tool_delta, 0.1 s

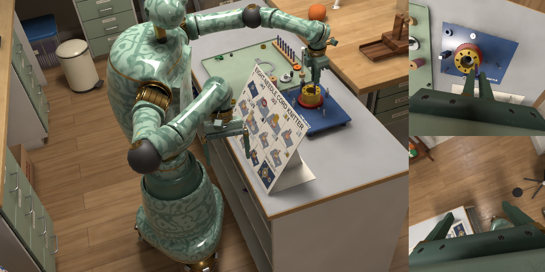R -46 958 930, 4 91 -41, -99 -1 -14, 110. L 312 1063 1424, 1 100 0, 31 -1 -95, 11. Base. Camera 1241, -8 68 73, 99 12 0

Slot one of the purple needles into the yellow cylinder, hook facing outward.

R500500500 L500500504500500500495 B500500500
